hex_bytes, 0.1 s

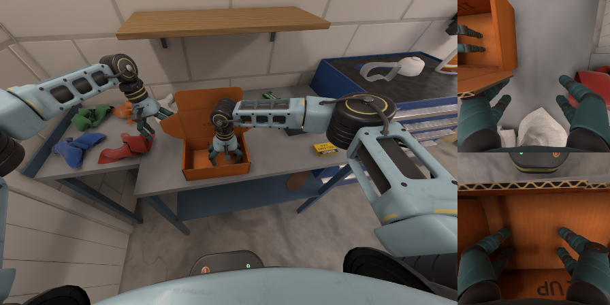R -12 496 357, 0 100 1, -99 0 -12, 73, tips 19 -44 130, 19 45 130, -19 47 131, -19 -43 131. L -247 400 413, 21 97 -7, -97 20 -12, 75, tips 19 46 131, 19 -45 131, -19 -46 131, -19 46 131. Base. Head -6 52. Camera 512, 0 79 61, 100 0 0

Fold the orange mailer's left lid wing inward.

8008008008008008005BE80080080080080080080080080080080080086F7D88128067BD7EE52D800800800800800800800800800800800800800800800800800
